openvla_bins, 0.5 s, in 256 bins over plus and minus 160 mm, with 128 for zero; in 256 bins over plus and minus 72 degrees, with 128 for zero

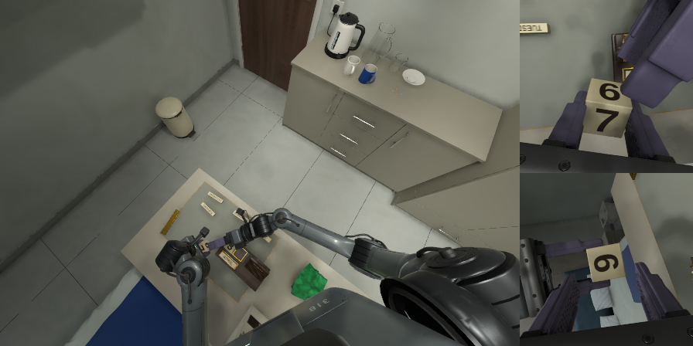R -172 282 736, -90 39 19, 28 18 94, 65. L -227 300 735, 13 29 95, 60 74 -31, 44. Base. Camera 989, 0 -36 -93

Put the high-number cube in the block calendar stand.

122 131 129 128 128 128 177 130 129 127 128 129 130 98 128 128 128
